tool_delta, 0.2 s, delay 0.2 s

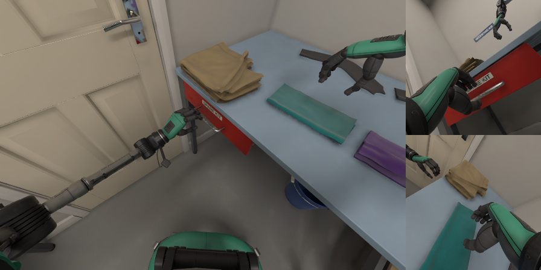R 368 272 367, -2 100 3, -62 -4 78, 55, tips 15 12 124, 21 81 125, 4 82 125, -12 82 121, -27 84 109. L -29 481 405, 71 47 52, -37 88 -29, 35, tips 15 -22 124, 21 -72 125, 4 -73 125, -12 -73 122, -28 -75 109. Base. Head 3 42. Camera 1206, -1 81 58, 100 1 0

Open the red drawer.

R500500500500500500501t500500500i500500500m500500500r500500500l500500500 L500498531500500500501t500501500i500500500m500500500r500500500l500500500 B500500500 E500499
